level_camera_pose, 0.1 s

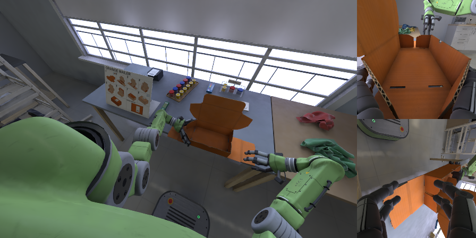R 389 644 219, -60 72 35, -67 -69 28, 73, tips 18 -45 146, 18 44 147, -18 45 146, -18 -44 147. L 110 683 419, 89 22 -39, -40 0 -92, 126, tips 19 94 133, 18 -94 134, -18 -94 134, -18 94 134. Base. Camera 1494, 0 79 62, 100 0 0
R597661305440572535433431528073t500500500i500500500m500500500r500500500 L527671355589522461460500408126t500500500i500500500m500500500r500500500 B500500500

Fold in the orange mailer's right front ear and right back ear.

R591656313438571533433430524073 Lt500499500r500499500
